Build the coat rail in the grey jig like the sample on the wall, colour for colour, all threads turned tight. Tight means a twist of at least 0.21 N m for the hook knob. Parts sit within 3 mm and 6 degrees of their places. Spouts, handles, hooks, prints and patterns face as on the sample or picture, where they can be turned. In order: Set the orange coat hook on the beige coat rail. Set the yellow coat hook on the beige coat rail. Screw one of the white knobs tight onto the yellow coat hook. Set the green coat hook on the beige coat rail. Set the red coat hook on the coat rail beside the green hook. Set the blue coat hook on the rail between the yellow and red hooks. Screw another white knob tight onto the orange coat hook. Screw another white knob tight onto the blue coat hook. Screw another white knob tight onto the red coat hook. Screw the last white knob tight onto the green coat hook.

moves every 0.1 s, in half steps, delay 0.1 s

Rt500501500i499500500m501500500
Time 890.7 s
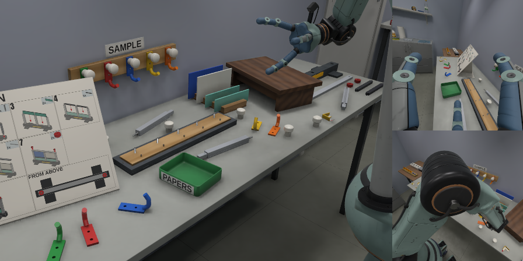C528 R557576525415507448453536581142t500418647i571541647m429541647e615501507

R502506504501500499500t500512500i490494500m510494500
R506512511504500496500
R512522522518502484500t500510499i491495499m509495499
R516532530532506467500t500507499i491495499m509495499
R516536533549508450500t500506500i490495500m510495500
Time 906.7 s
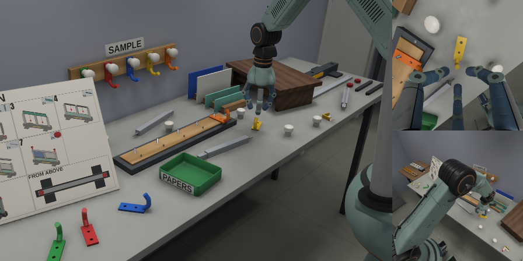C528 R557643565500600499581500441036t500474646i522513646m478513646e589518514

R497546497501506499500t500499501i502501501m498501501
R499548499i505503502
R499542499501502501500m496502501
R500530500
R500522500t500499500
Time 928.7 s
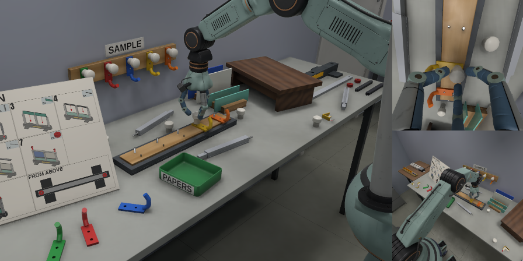C528 R506646560500600500449500586037t500474646i522513647m477514647e563540509

R500500500499388499500
R500500500499386501500
R500500500499386501500
R500500500500386500500
R500500500500386500500
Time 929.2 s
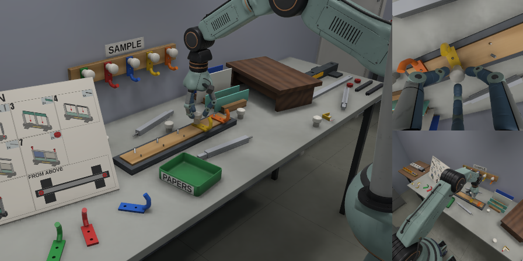C528 R506646560500600500400500509037t500474646i522513647m478514647e563541509

R500500500499386499500
R500500500499386499500
R500500500499386501500
R500500500499388501500
R500500500500386500500
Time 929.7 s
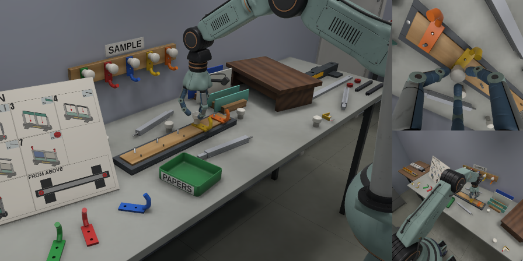C528 R506646560500600500453500412037t500474646i522513647m478514647e563541509

R500500500500386500500
R500502500499388501500
R500504500499396501500
R500504500500434500500
R500502500500476500500
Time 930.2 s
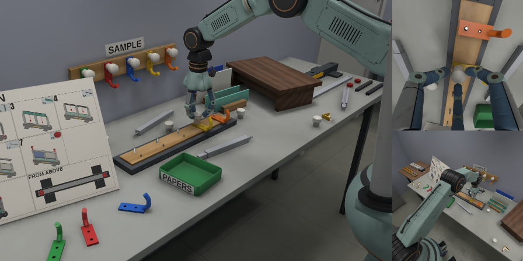C528 R506646560500600500544500410037t500474646i522513647m478514647e563541510

R500500500500496500500
hold
Rt500505500i496497500m504497500
hold
R500502500t500505500i496497500m504497500
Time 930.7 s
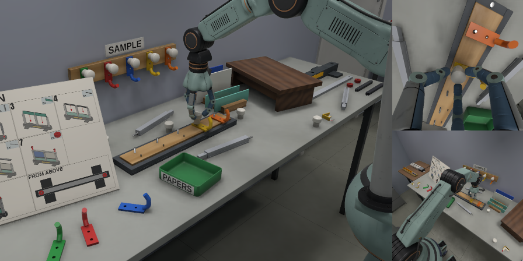C528 R506646560500600500561500421032t500476646i521512647m479512647e563541509

R500502500500504500500t500505500i500500499m505497500
R500504500500512500500t500505500m501500500
R500504500500536500500t500503498i493497497m506497497
R500502500500564500500t500508496i485492494m513492493
R501502499501590499500t500514492i478488489m520487488
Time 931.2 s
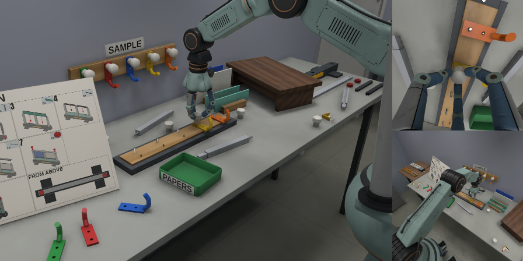C528 R506646560500600500544500410027t500480646i520511646m482511647e563541510

R500500500501604499500t500515493i478488489
R500500500500614500500i479489489
R500500500500616500500
R500500500501614499500
R499500499501616499500
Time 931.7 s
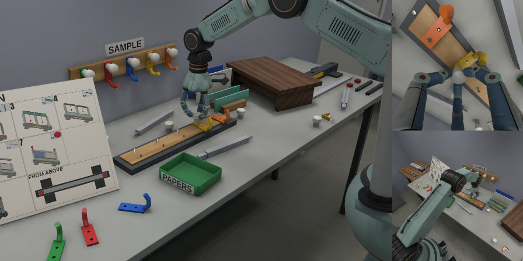C528 R506647560500600500448500414025t500481646i519510646m483510646e563541510

R499500499500614500500
R499500499500614500500
R499500499501616499500
R497500500501616499500
R497500500501616501500
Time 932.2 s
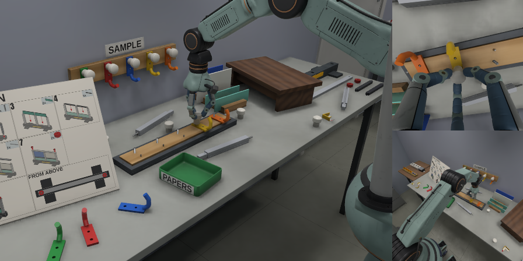C528 R506647560501600500400501504025t500480646i519509646m482509646e563542510

R497500500501616501500i479491489m520491489
R497502500501614499500
R497500500501614499500
R497500500501612501500
R499502501501614501500
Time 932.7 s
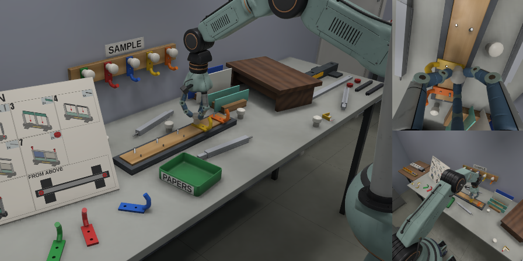C528 R506647559500600500456500590025t500480646i519510646m482509646e563541510

R497502503501616499500
R497500503501616499500
R499502501503616500500
R499502501503614500500
R499502501500612500500
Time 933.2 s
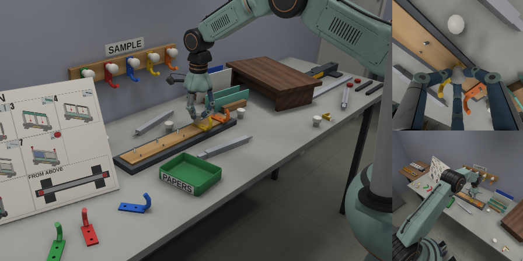C528 R506647559500600500558500581025t500480646i519510646m482510646e563541510

R499502501500614500500
R500502503501614499500
R500502503501614499500
R500502503501614499500
R501502501501608499500
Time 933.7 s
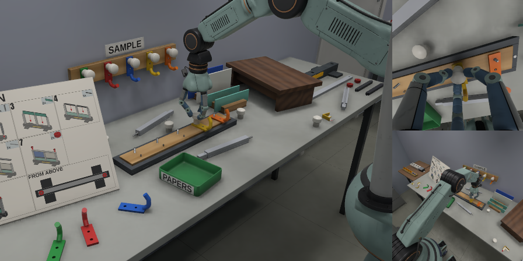C528 R506647559500600500599500488025t500481646i518510646m482510646e563542510

R500502500501566499500t500515492i480490490
hold
R500500500500504500500
hold
hold
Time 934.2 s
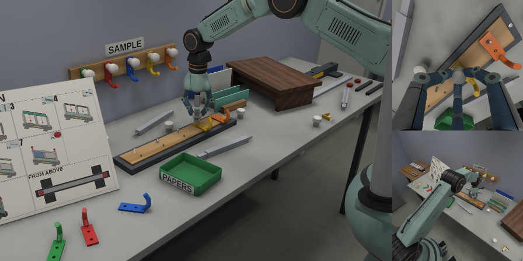C528 R506647560500600500586500450025t500481646i519511646m482510646e563542510

Rt500511495i484492493m516492492
R500498500500498500500t500504499i494497498m506497498
R500498500500494500500t500499500i501500500m499501500
R500498500500484500500t500497500i503501500m497502500
R500496500500458500500t500496499i503502499m497502499
R500496500499430501500i502501500
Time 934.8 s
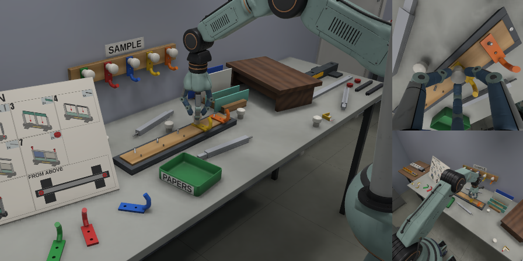C528 R506646560500600500591500459030t500478646i521512647m480512647e563541509

R500498500499406501500t500498500m498501500
R501498501499392501500t500498501
R500500500500386500500t500498501
R500500500500386500500
R500500500499386501500
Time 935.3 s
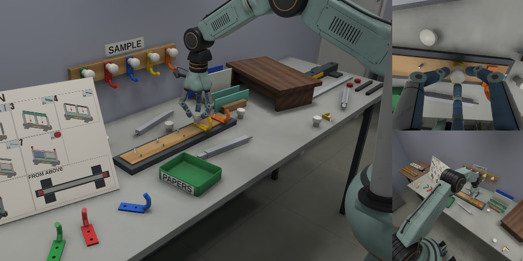C528 R506646559500600501587500549036t500475646i523513647m478513646e563541509

R499500501499388501500t500499500
R499500501500388500500
R500500500500386500500i500501500
R500500500497386500500
R500500500497386500500
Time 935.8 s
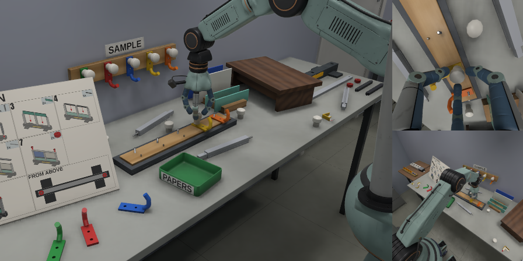C528 R506646560500600500500500600036t500474646i523513647m478513646e563541509

R500500500500386500500
R501500499500388500500
R500500500499386501500
R500500500499386501500
R500500500500386500500
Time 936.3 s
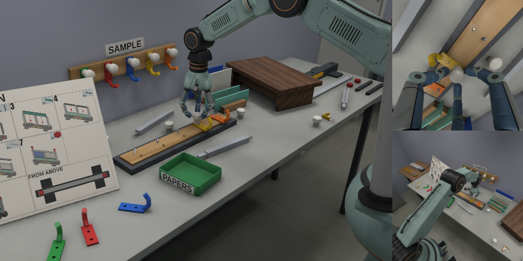C528 R506646560499600500413500549036t500474646i523514647m478513646e563541509

R500500500500386500500
R500500500499386499500
R500500500499386499500
R500500500499384501500
R500500500499388501500
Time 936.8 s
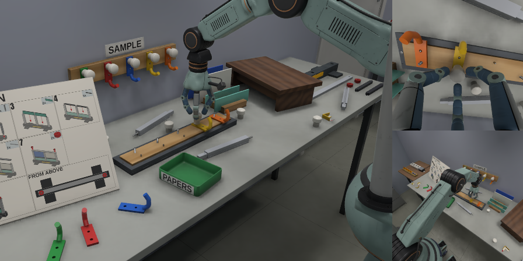C528 R506646560500600500415500447036t500474646i523514647m478513646e563541510

R500500500500388500500
R500500500500384500500
R500500500500386500500
R500500500499386501500
R500502500499386501500
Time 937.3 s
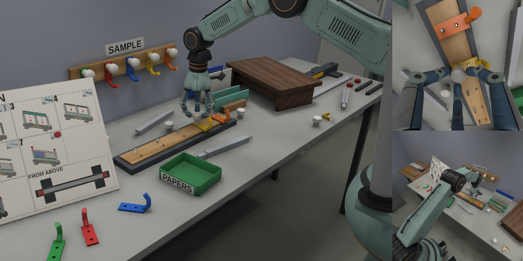C528 R506646560500600500506500400036t500474646i523514647m478513646e563541509

R500504500500396500500
R500504500500432500500
R500502500500476500500
hold
hold
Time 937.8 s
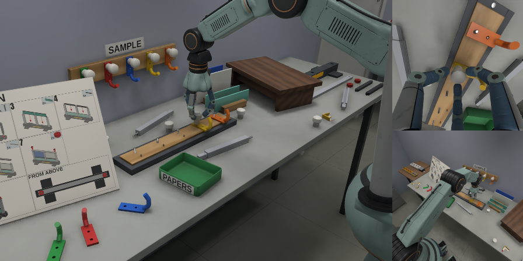C528 R506646560500600500562500422036t500474646i523514647m478513646e563541510

Rt500504500i496497500m504498500
R500502500
R500502500500504500500t500504500i496497500m504498500
R500502500500512500500t500504500i499500500m504498500
R500502500500536500500t500504500m499500500
R500502500500564500500t500499500i498499499m501499499
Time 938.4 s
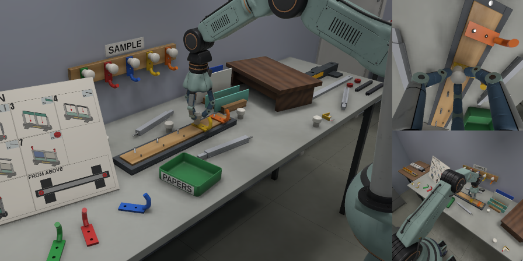C528 R506647560500600500556500417028t500479647i520511647m481511647e563541510

R500502500500588500500t500502499i493496498m505496498
R500500500501606499500t500506497i489494495m510494496
R500500500501614499500t500509496i487494494m511493495
R499500499501616499500
R500500500500616500500
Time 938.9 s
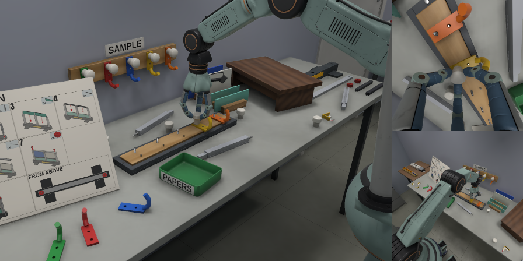C528 R506647560500600500480500402026t500479646i520510646m483510646e563542510

R500500500500614500500
R500500500501616499500
R500500500501614499500
R500500500501614499500
R500500500500616500500
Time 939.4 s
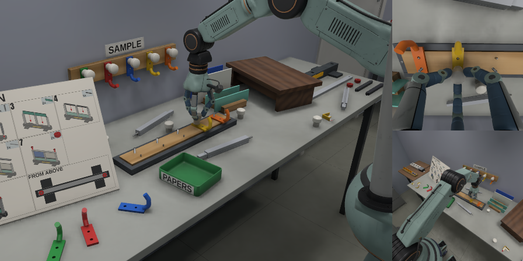C528 R506647560500600500402500482026t500479646i519510646m482510646e563542510

R497500500501614501500
R497500500501614499500
R497500500501616499500i488496496
R499500501500614500500
R500500500501614501500
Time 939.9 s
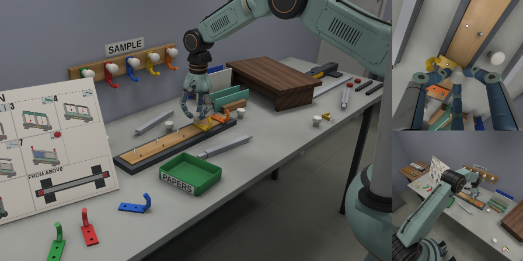C528 R506647559500600500437500577026t500479646i519509646m482509646e563542510

R499500501503616500500
R497500500501616499500
R499500501500616500500
R500500500500614500500
R500500500501614499500
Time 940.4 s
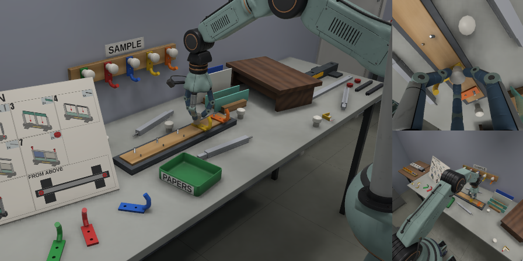C528 R506647560500600500538500592026t500479646i518510647m482509646e563542510

R499500501501616499500
R499500501503616500500
R500500500503616500500
R500500500500614500500
R499500501500616500500m512495495
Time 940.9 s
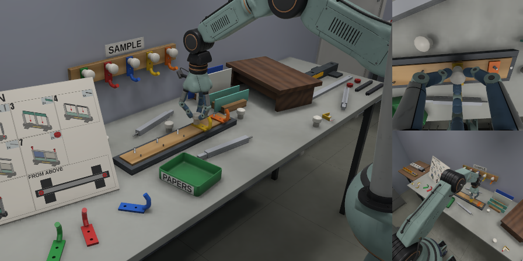C528 R506647559500600500599500510026t500479646i518510647m482510646e563541509

R499500501501608499500
R500500500501568499500
hold
hold
Ri489494495
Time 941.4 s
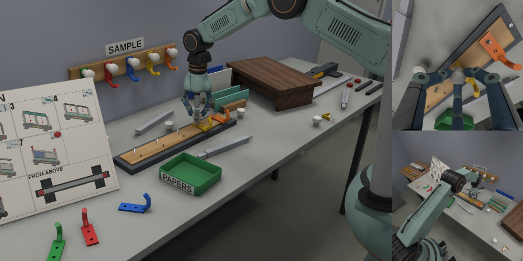C528 R506647559501600500587500450026t500480646i518511647m482511646e563542510

Rt500506498i492495496m509496496
Rt500502499i497498499m503499499
R500498500t500499500i501501500m499501500
R500498500500494500500t500497500i502502500m497502500
R500498500500484500500t500496500i503502500m497502500
R500496500499458501500
R500496500499430501500i502501500m498501500
R501498501500406500500t500499500
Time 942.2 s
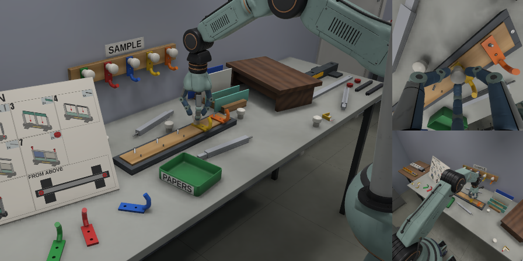C528 R506646559500600500593500464034t500475646i522513647m478513647e563541510

R500500500500392500500
R500500500499386501500
R500500500499386501500
R500500500499388501500t500499501
R500500500499388501500
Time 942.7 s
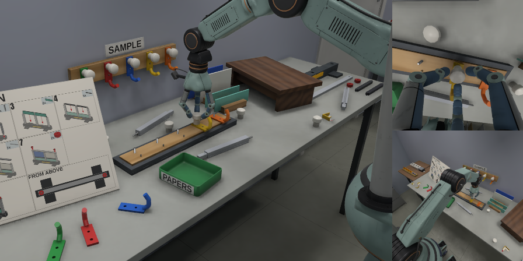C528 R506646560500600500582500558036t500474646i523513647m477513647e563541509

R500498500500384500500
R500498500500386500500
R499500501500386500500
R499500501497386500500
R500500500497386500500
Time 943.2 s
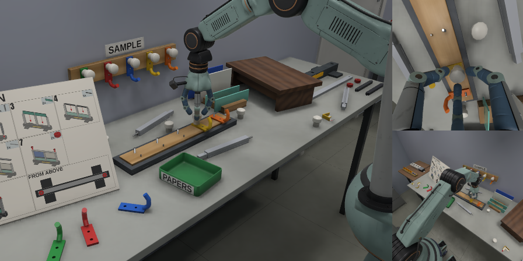C528 R506646560500600500490499599037t500473647i523513647m477513647e563541509

R500500500499386501500
R501500499500386500500
R500500500500386500500
R500500500500386500500
R500502500499386501500
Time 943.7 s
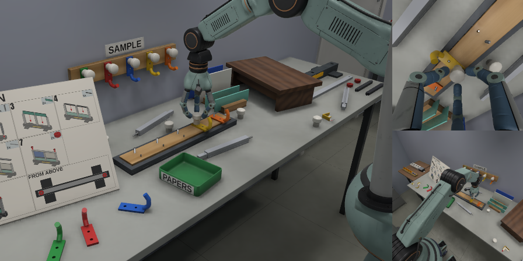C528 R506646560500600500408500539037t500473647i523513647m477513647e563541509

R500500500497386500500
R500500500500384500500
R500500500500386500500
R500500500500386500500
R500500500500388500500
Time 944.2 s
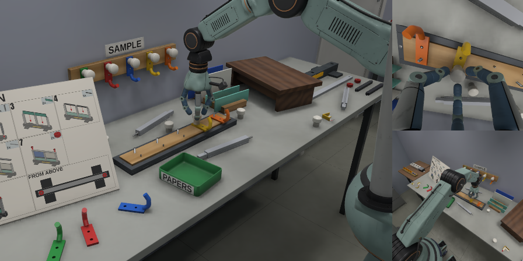C528 R506646560500600500422500438037t500473647i523513647m477513647e563541510

R500500500499388501500
R500500500499386501500
R500500500500386500500
R500502500500386500500
R500504500500394500500
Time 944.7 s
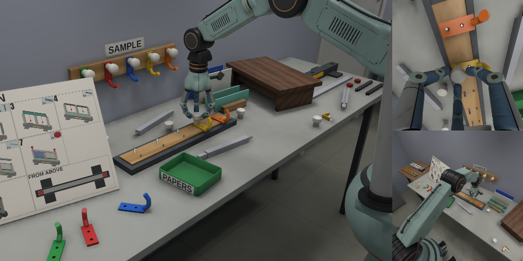C528 R506646560500600500516500401037t500473647i523513647m477513647e563541509

R500504500500434500500
hold
R500500500500496500500
hold
hold
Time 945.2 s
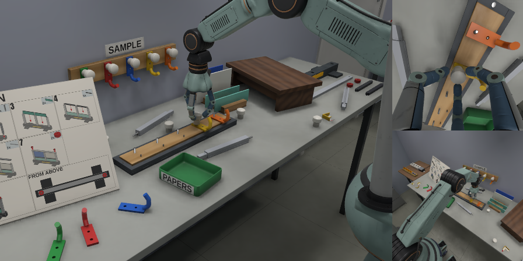C528 R506647560500600500562500422037t500473647i523513647m477513647e563541509

Rt500506500i495497500m504497500
R500502500
R500502500500504500500t500506500i495497500m505497500
R500502500500512500500t500506500i499499500m505498500
R500502500500536500500t500503499i496498498m503499499
R500502500500564500500t500505497i491495496m507496497
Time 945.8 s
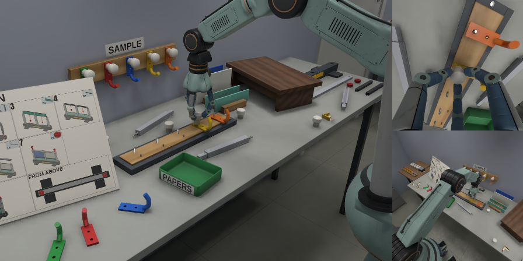C528 R506647560500600500559500419028t500480648i520511648m481511647e563541510

R500502500500590500500t500508495i486493493m510493494
R500502500501606499500t500509495m511492494
R500502500501614499500t500509496i486494494m510493495
R500500500500616500500
R500500500500614500500
